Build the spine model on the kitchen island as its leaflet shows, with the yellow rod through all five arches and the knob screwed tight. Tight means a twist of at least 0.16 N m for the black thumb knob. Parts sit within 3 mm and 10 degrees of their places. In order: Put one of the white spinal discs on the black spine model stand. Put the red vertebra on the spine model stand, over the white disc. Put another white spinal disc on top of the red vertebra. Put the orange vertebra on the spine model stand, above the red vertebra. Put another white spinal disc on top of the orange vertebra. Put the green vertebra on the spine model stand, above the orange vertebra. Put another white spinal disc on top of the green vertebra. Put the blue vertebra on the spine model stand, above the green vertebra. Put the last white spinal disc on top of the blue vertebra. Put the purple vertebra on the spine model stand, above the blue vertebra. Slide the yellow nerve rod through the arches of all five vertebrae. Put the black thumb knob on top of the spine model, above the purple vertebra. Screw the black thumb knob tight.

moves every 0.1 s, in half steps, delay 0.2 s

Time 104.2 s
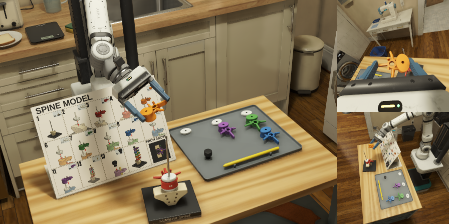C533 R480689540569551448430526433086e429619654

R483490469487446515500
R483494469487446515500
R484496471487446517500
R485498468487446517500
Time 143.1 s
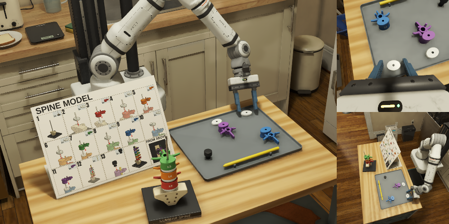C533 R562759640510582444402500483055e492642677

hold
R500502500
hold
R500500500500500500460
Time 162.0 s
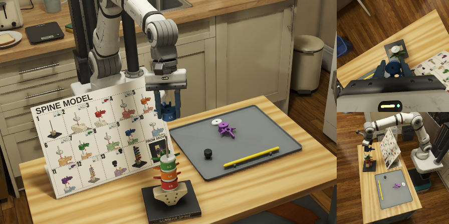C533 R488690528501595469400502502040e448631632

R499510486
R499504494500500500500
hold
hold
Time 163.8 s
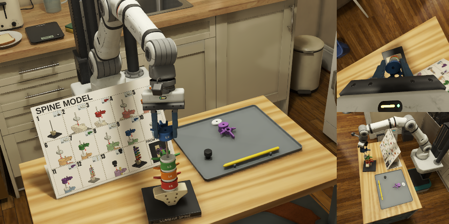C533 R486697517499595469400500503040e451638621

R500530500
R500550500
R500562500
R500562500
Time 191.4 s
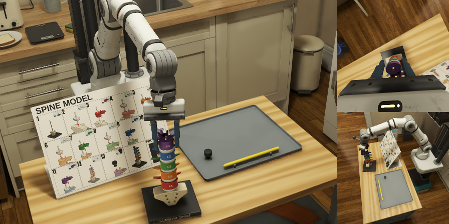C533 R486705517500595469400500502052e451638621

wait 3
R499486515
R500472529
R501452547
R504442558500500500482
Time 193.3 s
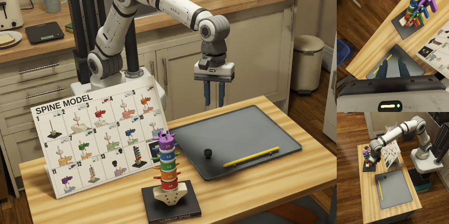C533 R526700559498598482406504535030e462633638

R599558547507534503500
R599562545505536503500
R595566544502536502500
R594568542502536502500
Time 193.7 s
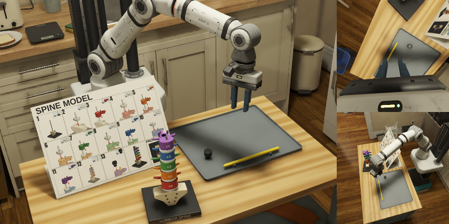C533 R546711569493599488417501556030e477643635

R592572540500538502500
R589576537500540500500
R587584535498540500500
R580588531498538498500
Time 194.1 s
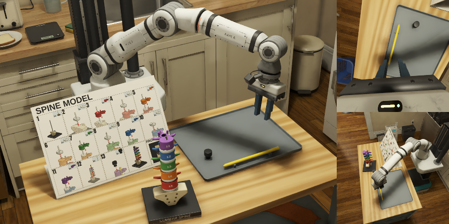C533 R565725577489599492435499576030e493658634

R567588527496532501500
R549582519498524500500
R531566512498514500500
R515548505500508500500
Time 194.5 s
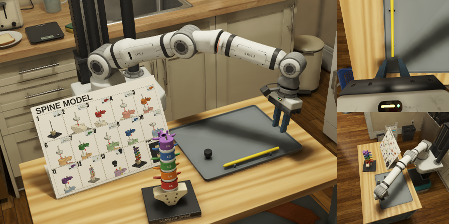C533 R580743582487599493455500590030e506679633

R507528503
R502518502
hold
hold
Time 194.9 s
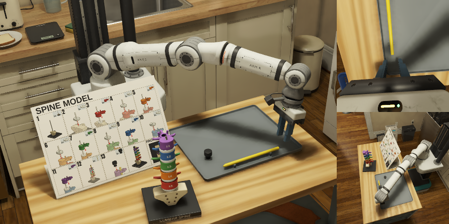C533 R584752584486599494460500592030e511690633

hold
R500500500
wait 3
R493510497500500500493
R489520494
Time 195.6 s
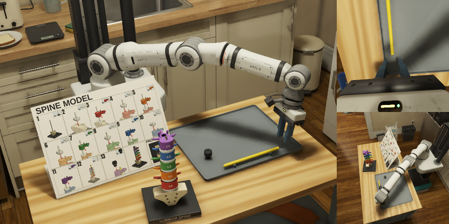C533 R584753584486599494460500592030e511691633

R484530491
R486532491500502500500
R489532494
R495530497
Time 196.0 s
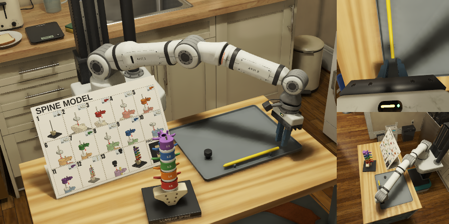C533 R581757582486599494460500592023e510688633

R500522500
R500514500
hold
hold
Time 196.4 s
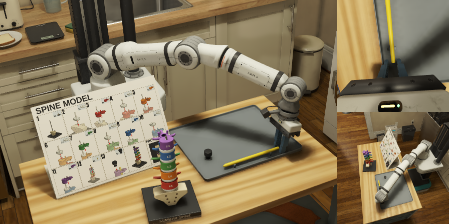C533 R581762582486599494461500592023e510689632

R500500500
R500500500500500500477
hold
hold
hold
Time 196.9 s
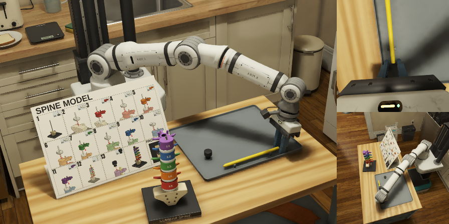C533 R581763582486599494461500592020e510689632

hold
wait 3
R500480500
R500460500
R498434498
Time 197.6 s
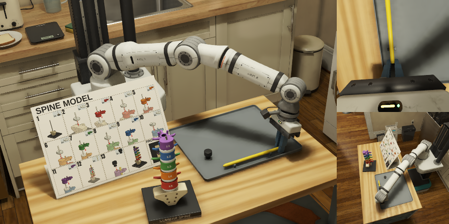C533 R581763582486599494461500592010e510689632

R491420498502500498500
R480402494507502493500
R469390490512506487500
R456384485521508483500
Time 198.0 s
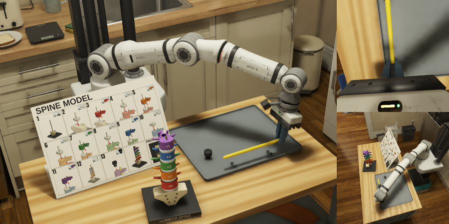C533 R580752581487599494461500592010e508684632

R447386482529508480500
R440390478532508475500
R436392476531508473500
R434392475529508472500
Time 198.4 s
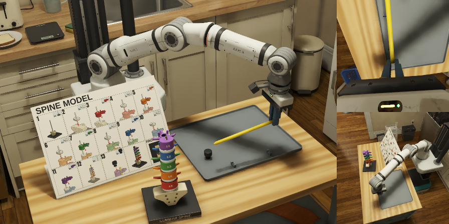C533 R572730579498600507465493593010e498668629

R433394471527508470500
R430396469526510468500
R428398468524510467500
R428398466521510465500
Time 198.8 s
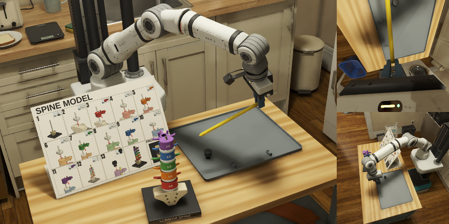C533 R559708574519595526467481593010e482654624

R427400464519510463500
R426402460517510462500
R424404458514510460500
R422404457512510459500
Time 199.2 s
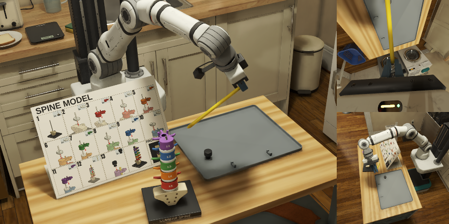C533 R544688567543582537469475592010e466644622

R421406455508510458500
R419408451506512458500
R416410450503512456500
R413414446501512457500
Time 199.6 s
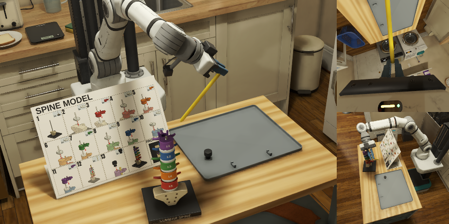C533 R528668559567563539468477592010e452639621

R413418442497512456500
R409424437495512456500
R407434435493514456500
R411452433493514465500
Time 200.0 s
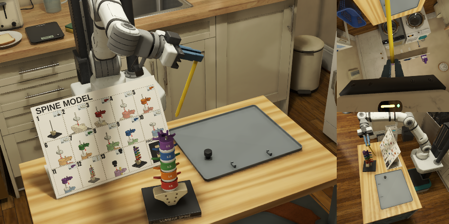C533 R511651548586540533470486595010e440637619

R419470435492512473500
R440490445495510485500
R461504459498508492500
R479508476
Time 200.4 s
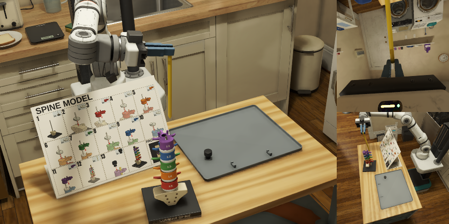C533 R493640535595519523477498597010e431640614

R489506486500502498500
R494504493
R500502500500502500500
R500500502
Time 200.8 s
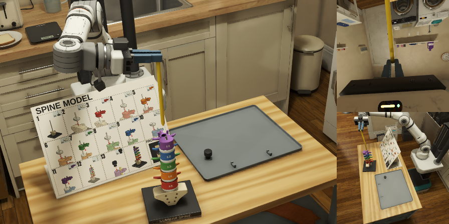C533 R487641529597516520480500598010e428643610

hold
hold
hold
hold
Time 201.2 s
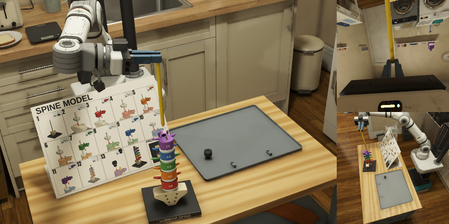C533 R487642529597516519481500598010e428643610

R500514502
R500528500
R500536500
R500534500
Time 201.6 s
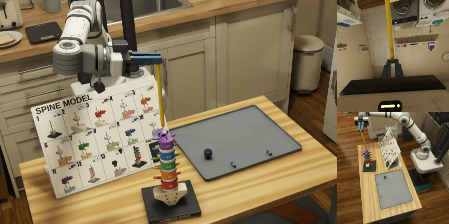C533 R487644529597516519481500598010e428643611

R500532502
R500528502
R498518500
hold
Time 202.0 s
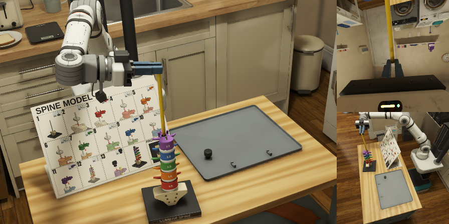C533 R487650529597516519481500598010e428642611

hold
hold
R500518502
R500540500
R502562500
